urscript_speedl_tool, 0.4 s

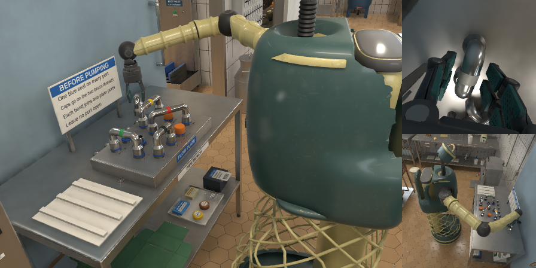R -358 678 1514, 1 100 0, 100 -1 10, 50. Base. Camera 750, -3 51 86, 100 6 0

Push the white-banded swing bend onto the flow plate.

speedl(in_tool([0.001, -0.002, 0.010, 0.00, 0.00, 0.00]), a=5)
rq_move(219)
set_base([0.000, 0.000, 0.000])
